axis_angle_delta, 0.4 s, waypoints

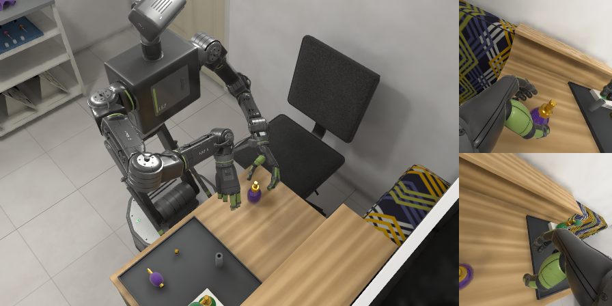R 463 -63 154, 2 -1 -100, 84 -54 2, 52, tips 15 13 124, 23 81 126, 7 80 125, -10 41 66, -22 39 60. L 462 91 85, 22 -84 -49, -97 -26 1, 67, tips 15 -6 125, 21 -88 125, 4 -88 126, -13 -89 122, -27 -89 109. Base. Camera 945 -609 1332, -42 45 -79, 72 70 2

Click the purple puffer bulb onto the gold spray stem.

right position: -0.1 -9.8 -0.4; rotation: -0.02 0.03 1.00 29.1; gripper: 5.2; thumb: 0.0 0.0 0.0; middle: 0.0 0.0 0.0; ring: 0.0 0.0 0.0; little: 0.1 0.0 -0.1
left position: 0.2 1.4 2.0; rotation: 0.78 0.13 -0.61 0.9; gripper: 6.7; thumb: 0.0 0.0 0.0; index: 0.0 0.0 0.0; middle: 0.0 0.0 0.0; ring: 0.0 0.0 0.0; little: 0.0 -0.1 0.0
base: 0.0 0.0 0.0
